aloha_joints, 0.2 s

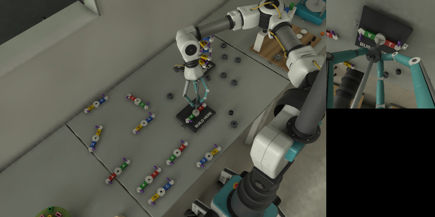R joints 98 38 -100 99 -73 88 -23, 430 -79 878, -29 5 -95, -12 -99 -1, 21, tips 0 -37 200, 5 3 200, -7 3 199. Torso joints 294. Base. Camera -15 508 1936, 42 -35 -84, -70 -71 -6
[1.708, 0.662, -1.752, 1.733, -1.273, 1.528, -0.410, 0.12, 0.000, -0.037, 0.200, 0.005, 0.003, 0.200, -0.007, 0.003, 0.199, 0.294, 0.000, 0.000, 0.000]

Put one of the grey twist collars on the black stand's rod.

[1.643, 0.656, -1.790, 1.717, -1.335, 1.457, -0.424, 0.03, 0.000, -0.029, 0.199, 0.003, -0.002, 0.199, -0.004, -0.002, 0.198, 0.294, 0.000, 0.000, 0.000]
